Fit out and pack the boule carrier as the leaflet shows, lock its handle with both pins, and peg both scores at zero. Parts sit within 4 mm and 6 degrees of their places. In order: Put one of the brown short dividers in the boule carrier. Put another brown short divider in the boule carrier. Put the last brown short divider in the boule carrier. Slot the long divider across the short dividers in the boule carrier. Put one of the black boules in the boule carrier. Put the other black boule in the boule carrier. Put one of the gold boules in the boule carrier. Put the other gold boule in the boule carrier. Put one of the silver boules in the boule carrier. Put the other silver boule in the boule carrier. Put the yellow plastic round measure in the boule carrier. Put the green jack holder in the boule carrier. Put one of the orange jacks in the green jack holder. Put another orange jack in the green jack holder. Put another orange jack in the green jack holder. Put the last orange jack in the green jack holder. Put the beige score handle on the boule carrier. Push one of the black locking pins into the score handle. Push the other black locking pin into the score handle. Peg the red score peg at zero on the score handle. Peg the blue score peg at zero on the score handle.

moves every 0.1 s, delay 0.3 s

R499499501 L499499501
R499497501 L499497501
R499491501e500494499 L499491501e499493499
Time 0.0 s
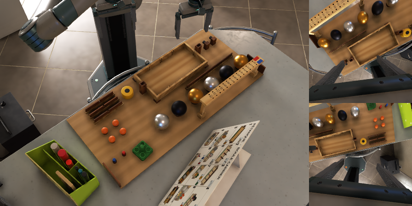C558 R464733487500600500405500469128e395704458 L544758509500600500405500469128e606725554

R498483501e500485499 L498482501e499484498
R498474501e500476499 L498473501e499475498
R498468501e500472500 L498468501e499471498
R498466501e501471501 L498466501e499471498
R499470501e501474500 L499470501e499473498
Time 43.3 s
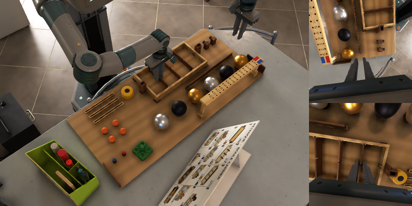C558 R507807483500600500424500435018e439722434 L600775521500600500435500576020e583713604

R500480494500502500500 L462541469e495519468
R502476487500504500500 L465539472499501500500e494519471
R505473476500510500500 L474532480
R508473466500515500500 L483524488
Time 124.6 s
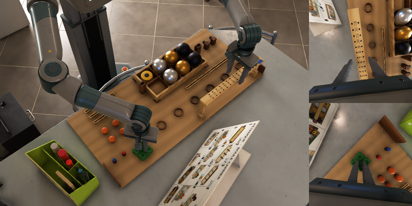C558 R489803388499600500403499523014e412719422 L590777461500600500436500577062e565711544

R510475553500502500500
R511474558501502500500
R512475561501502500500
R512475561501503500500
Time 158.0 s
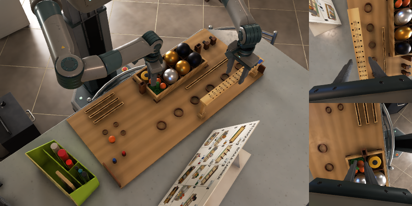C558 R499795468500600500465500594028e426718426 L590777462500600500436500577062e565711543

R499511500
hold
hold
R499500501
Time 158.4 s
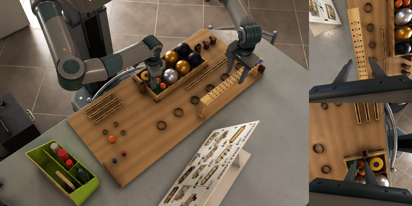C558 R499802469500600500465500594028e426723427 L591777461500600500436500577062e565711543

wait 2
R499499500500500500515
R499499500500500500506
R499498501
R499492501
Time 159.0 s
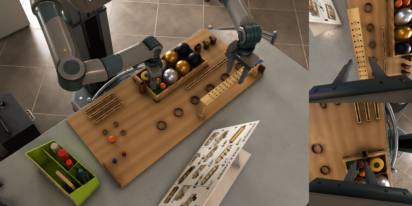C558 R499802469500600500465500594033e426723427 L591777462500600500436500577062e565711543

R499485501
R497475497
R492469491500499500500
R483471476500495500500
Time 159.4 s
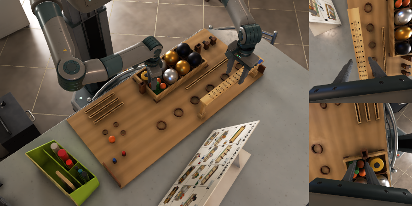C558 R499802469500600500465500594034e426723427 L591777461500600500436500577062e565711543

R474479462500490500500
R467491451500488500500
R464499448500487500500e451494487
R464504447500487500500e454495490
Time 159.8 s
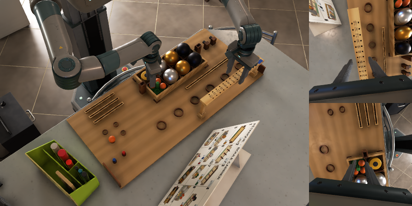C558 R496792464500600500462500593034e418716424 L591777462500600500436500577062e565711543

R464505447500487501510
R465505447500487501500
R465505448500488500500
R464506448499488500500
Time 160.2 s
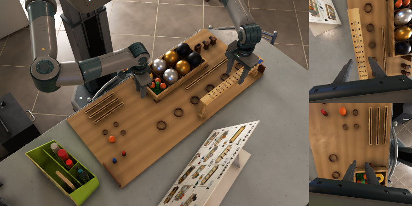C558 R485791447500600500450500586034e405714420 L590777461500600500436500577062e565711543

R464506448499488500500
R464505447499487500500
R465505448500487500500
R466506450500487500500
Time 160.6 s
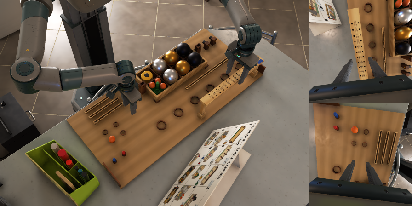C558 R473793428500600500437500578044e389714418 L590777461500600500436500577062e565711543

R469507454499488500500e480500502
R477509466499491500500e489499501
R486510479e495503501
R494508491e502505500
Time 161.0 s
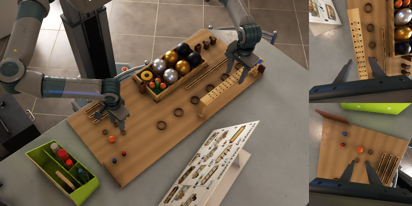C558 R461796410500600501425500567044e377714419 L590776461500600500436500577062e565711543

R498505498
R500503501
hold
hold
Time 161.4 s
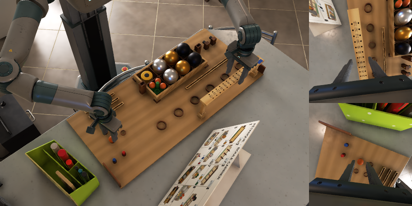C558 R454799399500600500420500560044e373715419 L590777461500600500436500577062e565711543

hold
hold
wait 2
R501499502
hold
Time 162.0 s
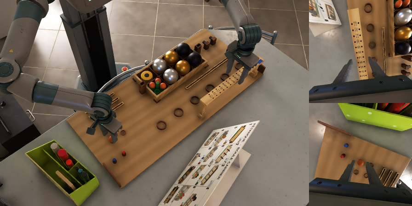C558 R455800399500600500420500561044e373715419 L590777461500600500436500577062e565711543

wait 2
R500502502
R499507502
R499514502
R499519501
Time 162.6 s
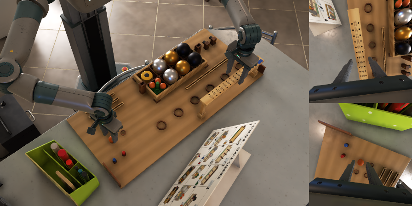C558 R455801400500600500420500561044e373715419 L590777461500600500436500577062e565711543

R500518501
R500514501
R500507501
hold
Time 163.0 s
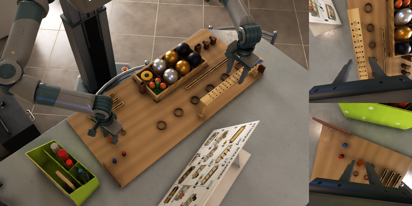C558 R455807400500600500420500561044e374718419 L590777461500600500436500577062e565711543

hold
R500499502500500500460
R500499502500500500460
R500499502500500500467
